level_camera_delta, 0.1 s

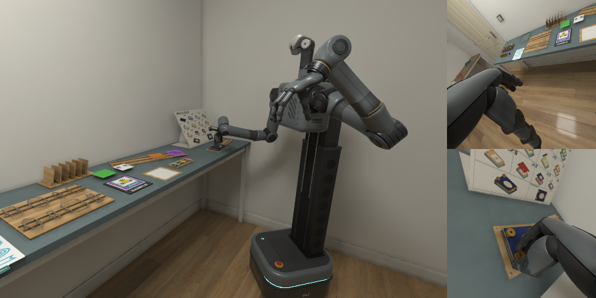R -33 422 1577, 0 100 0, -21 0 98, 14, tips 18 31 123, 25 61 125, 6 61 124, -14 42 56. L 214 82 690, 0 100 0, 97 0 25, 96, tips 17 13 122, 29 -106 123, 6 -107 125, -18 -107 121. Base. Camera 1257, 1 27 96, 100 -3 0

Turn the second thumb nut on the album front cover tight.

R501499501500466500502t500499500i500501500m500501500r500500500 L500500500 B500500500
